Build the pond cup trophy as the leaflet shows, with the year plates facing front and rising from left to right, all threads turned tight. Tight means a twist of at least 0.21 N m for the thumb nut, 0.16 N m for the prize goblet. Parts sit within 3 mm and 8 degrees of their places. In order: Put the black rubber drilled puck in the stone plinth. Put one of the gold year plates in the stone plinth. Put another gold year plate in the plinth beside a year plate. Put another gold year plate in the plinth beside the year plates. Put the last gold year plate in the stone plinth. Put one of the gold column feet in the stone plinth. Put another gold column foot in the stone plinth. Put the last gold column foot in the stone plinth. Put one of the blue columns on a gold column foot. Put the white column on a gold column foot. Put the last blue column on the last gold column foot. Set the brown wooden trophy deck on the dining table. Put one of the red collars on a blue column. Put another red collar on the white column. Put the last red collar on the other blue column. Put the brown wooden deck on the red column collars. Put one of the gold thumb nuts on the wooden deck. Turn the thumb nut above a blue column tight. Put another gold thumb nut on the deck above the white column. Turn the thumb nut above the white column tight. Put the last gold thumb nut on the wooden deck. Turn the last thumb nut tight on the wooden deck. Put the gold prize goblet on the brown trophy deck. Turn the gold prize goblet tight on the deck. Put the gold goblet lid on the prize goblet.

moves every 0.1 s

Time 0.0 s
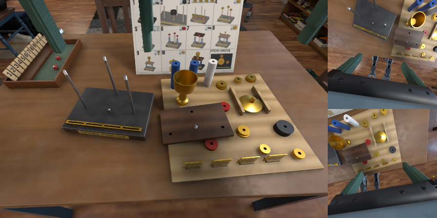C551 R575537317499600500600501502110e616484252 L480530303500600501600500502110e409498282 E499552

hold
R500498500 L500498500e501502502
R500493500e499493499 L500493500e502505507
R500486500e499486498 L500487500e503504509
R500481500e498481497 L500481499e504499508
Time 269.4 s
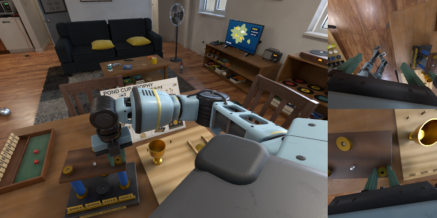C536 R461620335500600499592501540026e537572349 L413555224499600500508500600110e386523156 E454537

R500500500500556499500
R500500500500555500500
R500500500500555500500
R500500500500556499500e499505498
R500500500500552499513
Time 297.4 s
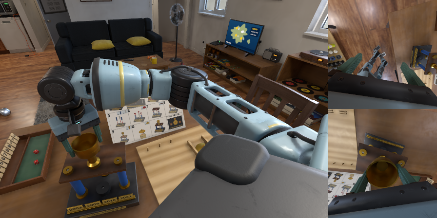C536 R441599333500600499420499440074e517552346 L413555224499600500508500600110e386523156 E454537

R500500499500555500500
R500500499500556499500e499499499
R500500499500556499500
R500500499500555499500
R499500499500555499500
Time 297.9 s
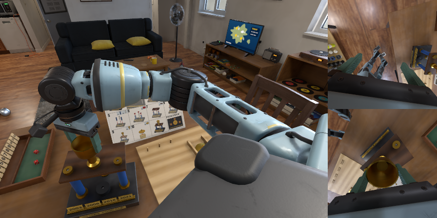C536 R441599333499600499408500538074e517554347 L413555224499600500508500600110e386523156 E454537

R499500499500556499500e498500500
R499500499500556499500
R499500499500555499500
R499500499500555500500
R499500499500556500500e499501499
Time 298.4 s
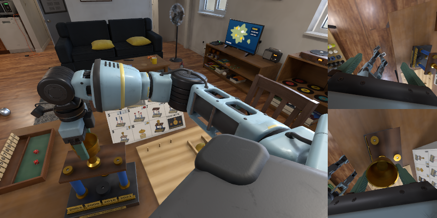C536 R441599333500600500485500599074e517555346 L413555224499600500508500600110e386523156 E454537

R499500499500556500500
R499500500500555500500
R499500500500555500500
R499500500500556500500e499501499
R499500500500556500500
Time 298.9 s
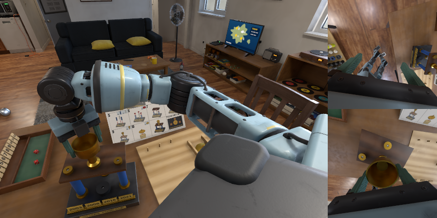C536 R441599333500600500571500571074e516556346 L413555224499600500508500600110e386523156 E454537

R499500500500556500500
R499500500500555500500e499502500
R499500500500555500500
R499500500500556500500
R499500500500556500500
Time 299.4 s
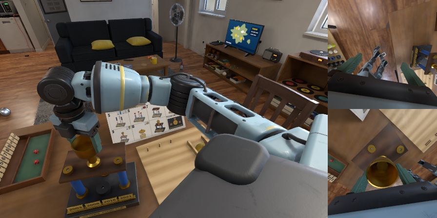C536 R441599333500600499594500465074e516558346 L413555224499600500508500600110e386523156 E454537

R500500500500555500500e499501499
R500500500500552500512
R500500500500533500500
R500500500500512499500
hold
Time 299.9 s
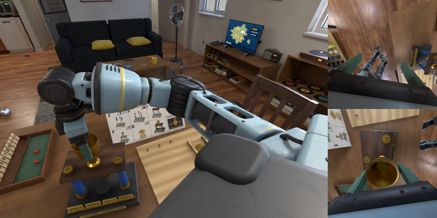C536 R441599333500600499548499412086e516559345 L413556224499600500508500600110e386523156 E454537

R500500500500496500500
R500500500500476500500
R500500500500456500500
R500500500500447500500
R500500500500445500500e502494502
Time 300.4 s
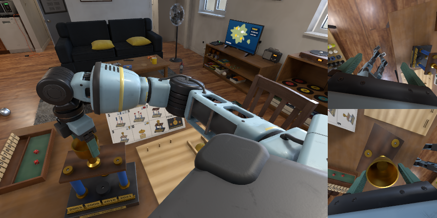C536 R441599333500600499586499450086e515559345 L413555224499600500508500600110e386523156 E454537

R500500500500444500500
R501500500500444500500
R500499500499444500500
R500500500499445500500e501495501
R500500500500445500500
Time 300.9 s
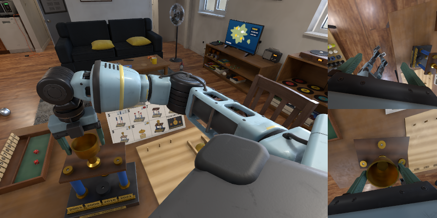C536 R441599333500600499587500549086e516556346 L413555224499600500508500600110e386523156 E454537

R500500500500445500500
R500500500500444500500
R500500500500444500500
R500500500500445500500e501495501
R500500500500445500500
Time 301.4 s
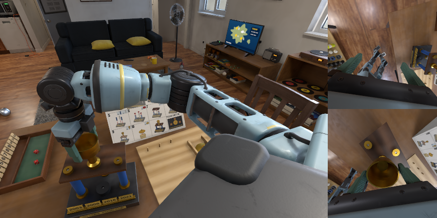C536 R441599333500600500502500600086e516555346 L413555224499600500508500600110e386523156 E454537

R500500500500444500500
R500500500499444500500
R500500500499445500500
R500500500500445500500e500495500
R500500500500444500500
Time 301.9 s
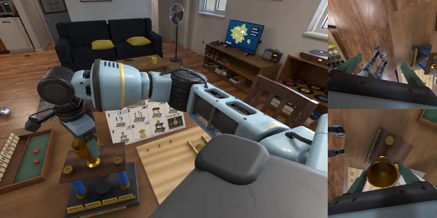C536 R441599333500600499415501553086e517554346 L413555224499600500508500600110e386523156 E454537

R500499500500444500500
R500501500500445500500
R499500500500445501500
R500500500500444501500e501496501
R500500500500444500500
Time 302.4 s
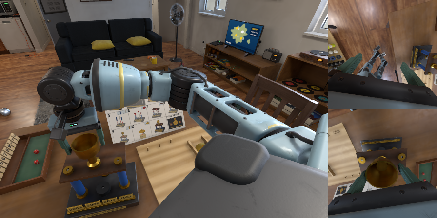C536 R441599333500600499411499454086e517553347 L413555224499600500508500600110e386523156 E454537

R500499500500445500500
R500500500500445500500
R500500500500445500500e501497500
R500500500500448500484
R500500500500467500500
